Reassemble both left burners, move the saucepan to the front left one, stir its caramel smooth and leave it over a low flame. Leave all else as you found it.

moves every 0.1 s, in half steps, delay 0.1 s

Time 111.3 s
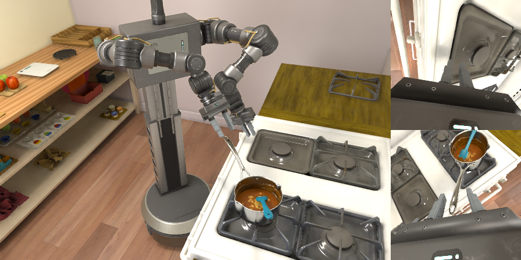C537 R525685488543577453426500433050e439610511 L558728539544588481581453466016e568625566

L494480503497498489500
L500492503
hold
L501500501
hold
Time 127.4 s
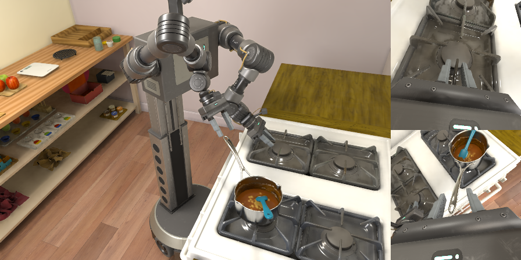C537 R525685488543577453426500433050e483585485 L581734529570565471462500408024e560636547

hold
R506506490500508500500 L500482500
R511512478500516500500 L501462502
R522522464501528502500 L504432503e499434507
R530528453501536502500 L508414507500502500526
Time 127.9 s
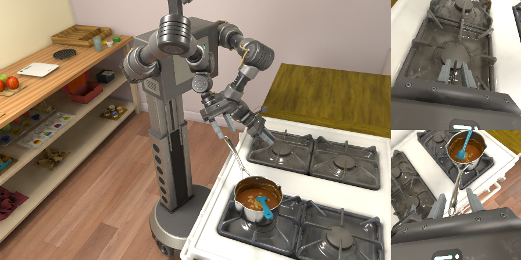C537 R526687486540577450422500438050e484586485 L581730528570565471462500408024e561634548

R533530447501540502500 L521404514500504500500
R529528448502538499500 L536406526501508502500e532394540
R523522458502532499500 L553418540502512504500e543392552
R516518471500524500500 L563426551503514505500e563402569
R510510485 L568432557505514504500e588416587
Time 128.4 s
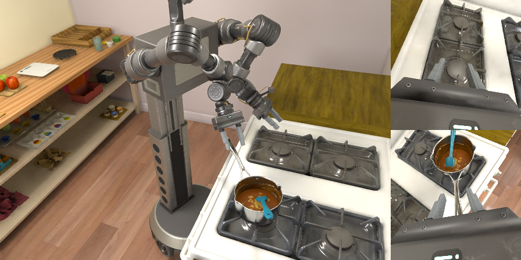C537 R533693474523578442407500463050e491593485 L588709534567566467456500410050e566611555

L570436556503516505500e605430610
R503498501 L572436555502516504500e621442635
L569436554502516504500
L565438552502516504500
L561442547502514504500e604484681
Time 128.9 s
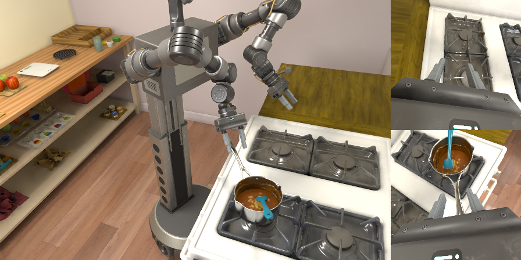C537 R534694473521578441406500466050e492595485 L605693547560569460445500416050e591594582

L547456538502510504500e582506651
L534470525503508501500e559522609
L515486512e534522557
L506494503e515512524
L499498498500500500500e503500505
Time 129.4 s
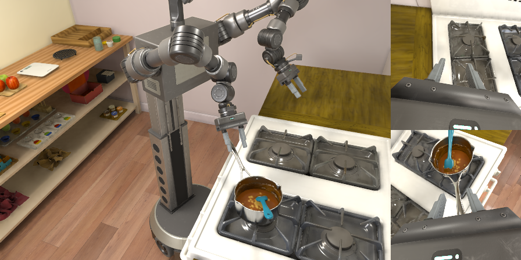C537 R534694474521578441406500466050e492595485 L613685554556571457439500421050e608595613

hold
hold
L501500502
hold
hold
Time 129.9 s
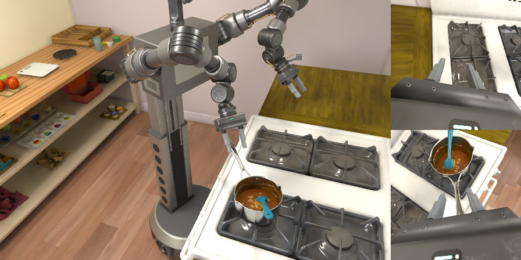C537 R534694473521578441406500466050e492595485 L613685554556571457439500421050e608595614

hold
L499500498
hold
L500500500
hold
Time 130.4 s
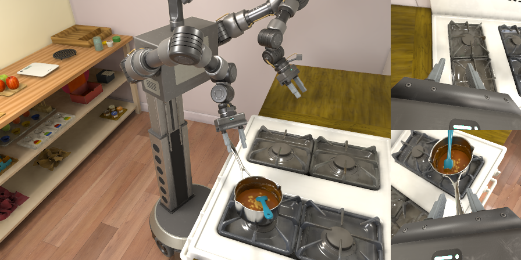C537 R534694473521578441406500466050e493595485 L613685554556571457439500421050e608595614

hold
hold
R502500499 L502500499
R507500496 L505500497 B497500499
R511500492 L511500494 B494500497
R515500490 L513498491 B491500495
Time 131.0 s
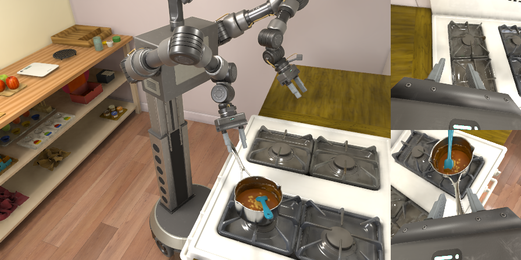C537 R534694473521578441406500466050e492595485 L614685553556571457439500421050e609595614

R516498487 L515498490500498500500 B489500494
R523498483 L518498488 B487500493
R529498482500498500500 L523500488500498500500 B485500492
R533500482 L526498488500498500500 B484500492
R534500483500496500500 L526500490 B484500492
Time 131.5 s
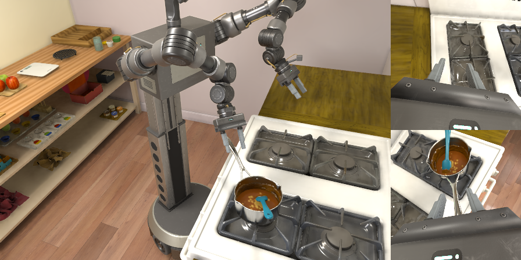C537 R532694472520578440405500468050e486597488 L613685552556571456438500421050e606598618

R535500485 L526498493500498500500 B486500493
R533498488500496500500e507504505 L525500495500496500500 B487500493
R531500489 L523500496 B489500495
R526500492499496498500 L518500499 B491500496
R520500495 L514500504500498500500 B494500497
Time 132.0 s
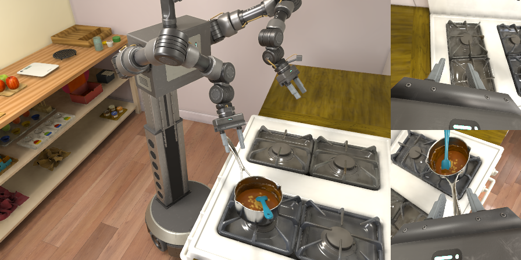C537 R532694472520578440405500468050e479599493 L613685552555571457438500421050e604600622

R513500499 L510500506
R510500501500498500500 L506500506500498500500
R508502502 L503500505
L502502503500498500500
hold
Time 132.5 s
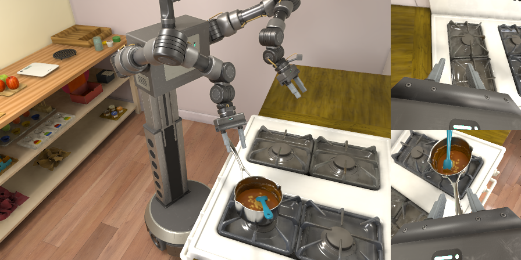C537 R533694473521577440406500467050e479599495 L613685553556571457439500421050e603601624

hold
R498498501
hold
hold
hold
